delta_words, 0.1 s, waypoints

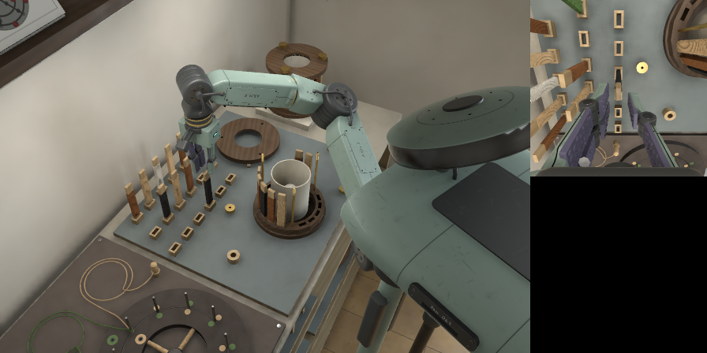R -156 872 885, 0 100 0, 89 0 -46, 24. Base. Camera 1916, 0 72 70, 100 0 0

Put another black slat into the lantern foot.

R left 1 down 21 tipaway 0 B500500500
